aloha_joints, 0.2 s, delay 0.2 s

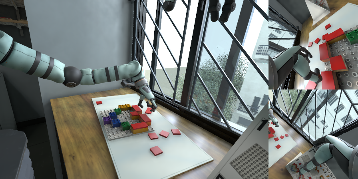R joints 129 79 -79 118 -119 102 -143, 470 -170 403, 0 0 -100, 100 0 0, 81, tips 13 -10 103, 18 89 104, 3 90 105. L joints 60 29 -20 60 95 -91 -23, 640 160 51, -1 0 -100, -39 92 0, 26, tips 13 -12 91, 13 -66 92, 5 -37 62. Torso joints 187. Camera 296 -316 356, 47 82 -33, 88 -48 5
[1.055, 0.506, -0.341, 1.042, 1.653, -1.590, -0.400, 0.33, 0.013, -0.012, 0.091, 0.013, -0.066, 0.092, 0.005, -0.037, 0.062, 2.246, 1.374, -1.372, 2.065, -2.080, 1.780, -2.490, 1.00, 0.013, -0.010, 0.103, 0.018, 0.089, 0.104, 0.003, 0.090, 0.105, 0.187]

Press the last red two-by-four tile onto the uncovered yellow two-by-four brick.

[1.121, 0.513, -0.316, 0.846, 1.511, -1.411, -0.378, 0.34, 0.014, -0.012, 0.090, 0.013, -0.066, 0.092, 0.005, -0.037, 0.062, 2.245, 1.374, -1.373, 2.065, -2.080, 1.779, -2.489, 1.00, 0.013, -0.010, 0.103, 0.018, 0.089, 0.104, 0.003, 0.090, 0.105, 0.187]
